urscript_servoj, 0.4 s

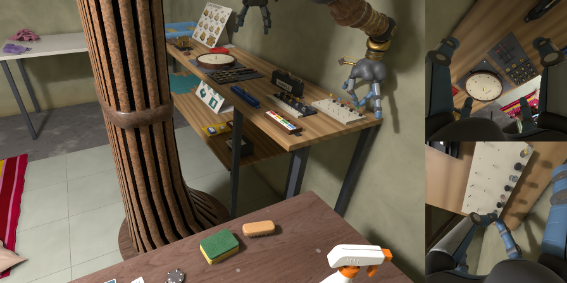R joints 36 35 -59 51 31 -72 36, 711 -337 965, 0 0 -100, 89 -46 0, 0, tips 0 -9 179, 137 0 164, 0 10 180, -137 0 165. L joints -38 35 73 89 -34 -98 53, 663 337 1145, 0 0 -100, 0 -100 0, 195, tips 0 110 179, 110 0 179, 0 -110 179, -110 0 179. Torso joints 785. Base. Camera -323 -927 1447, 42 72 -55, 87 -50 0
servoj([0.6247, 0.6081, -1.0373, 0.8841, 0.5419, -1.2653, 0.6239]) # right
rq_move(255) # right
set_thumb([0.000, -0.009, 0.179]) # right
set_index([0.137, 0.000, 0.164]) # right
set_middle([0.000, 0.010, 0.180]) # right
set_ring([-0.137, 0.000, 0.165]) # right
servoj([-0.6709, 0.6106, 1.2779, 1.5506, -0.5880, -1.7171, 0.9239]) # left
rq_move(0) # left
set_thumb([0.000, 0.110, 0.179]) # left
set_index([0.110, 0.000, 0.179]) # left
set_middle([0.000, -0.110, 0.179]) # left
set_ring([-0.110, 0.000, 0.179]) # left
set_torso([0.785])
set_base([0.000, 0.000, 0.0000])

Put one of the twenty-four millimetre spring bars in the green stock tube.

servoj([0.6259, 0.6072, -1.0373, 0.8844, 0.5407, -1.2633, 0.6233]) # right
rq_move(242) # right
set_thumb([0.000, -0.015, 0.179]) # right
set_index([0.139, 0.000, 0.163]) # right
set_middle([0.000, 0.016, 0.179]) # right
set_ring([-0.139, 0.000, 0.164]) # right
set_base([0.000, 0.000, -0.0003])
